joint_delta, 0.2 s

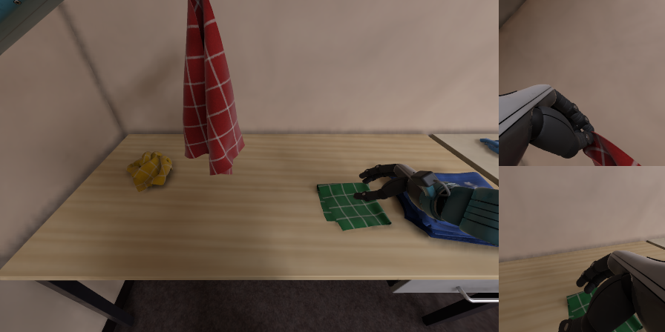R joints 93 86 -96 140 27 -52 126, 485 -277 1010, 44 54 -72, 82 -57 7, 53, tips 15 13 124, 22 81 125, 4 81 125. L joints 117 28 -66 103 26 -82 64, 603 93 1380, 82 -3 -57, -57 2 -82, 0, tips 15 -44 122, 22 -53 125, 4 -51 123. Torso joints 277. Base. Head 0 40. Camera 165 0 1342, 77 0 -64, 0 -100 0

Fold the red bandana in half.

R483478503511439469617502t500500500i499501500m500501500 L502492496491494493502501t503480490i498515493m501504497 B500500500
